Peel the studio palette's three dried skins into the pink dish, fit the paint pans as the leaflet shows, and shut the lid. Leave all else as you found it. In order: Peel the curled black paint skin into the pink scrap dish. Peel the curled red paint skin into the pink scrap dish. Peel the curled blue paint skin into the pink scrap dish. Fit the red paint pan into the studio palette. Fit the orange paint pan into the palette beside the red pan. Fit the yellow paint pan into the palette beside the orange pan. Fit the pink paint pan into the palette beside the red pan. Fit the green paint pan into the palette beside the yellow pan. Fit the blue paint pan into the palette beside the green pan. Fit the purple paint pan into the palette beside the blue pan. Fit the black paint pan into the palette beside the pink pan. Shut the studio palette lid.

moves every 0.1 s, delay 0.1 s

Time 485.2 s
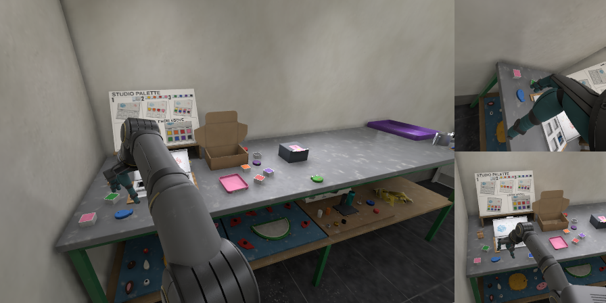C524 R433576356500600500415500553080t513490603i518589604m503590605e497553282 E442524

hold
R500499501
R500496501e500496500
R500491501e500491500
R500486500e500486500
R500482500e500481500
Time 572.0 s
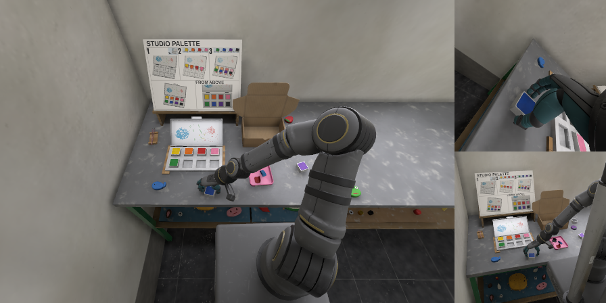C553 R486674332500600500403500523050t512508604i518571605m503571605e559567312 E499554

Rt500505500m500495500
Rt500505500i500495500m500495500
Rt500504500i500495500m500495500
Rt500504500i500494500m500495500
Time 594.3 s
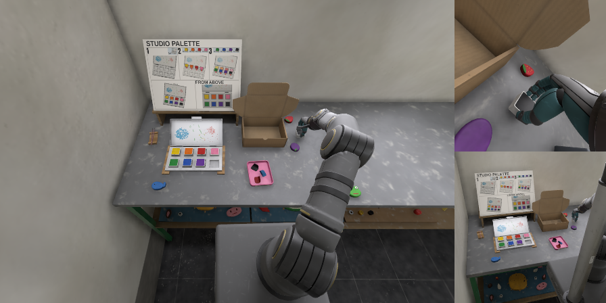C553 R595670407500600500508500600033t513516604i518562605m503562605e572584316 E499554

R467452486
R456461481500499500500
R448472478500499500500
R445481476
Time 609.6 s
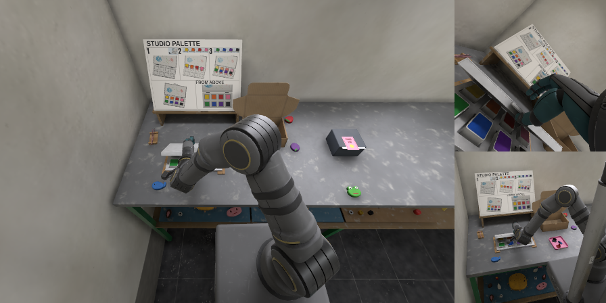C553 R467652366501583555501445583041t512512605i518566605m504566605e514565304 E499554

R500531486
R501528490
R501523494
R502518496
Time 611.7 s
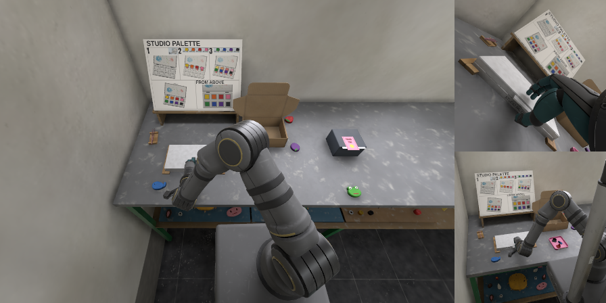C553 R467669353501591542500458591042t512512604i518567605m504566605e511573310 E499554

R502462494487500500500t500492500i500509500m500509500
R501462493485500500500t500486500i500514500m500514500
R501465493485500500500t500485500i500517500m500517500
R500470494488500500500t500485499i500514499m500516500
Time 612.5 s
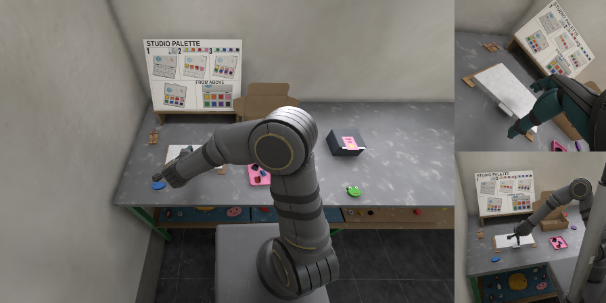C553 R467649348500598517501483598080t512490603i518588605m503590606e525555298 E499554

hold
hold
hold
hold
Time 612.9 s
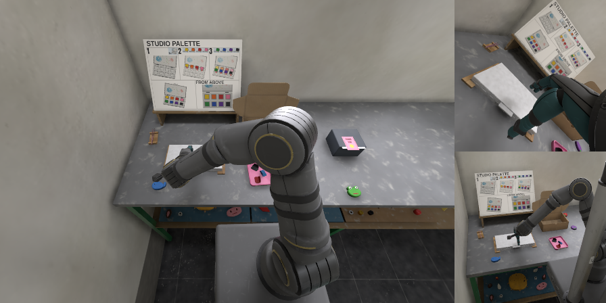C553 R467649348500598517501483598080t512490603i518588605m503590606e525555298 E499554

hold
hold
hold
hold
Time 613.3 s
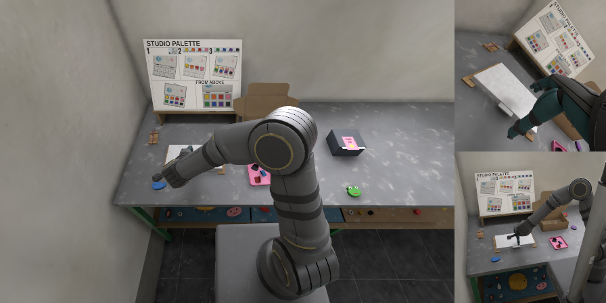C553 R467649348500598518501482598080t512490603i518588605m503590606e525555298 E499554

done
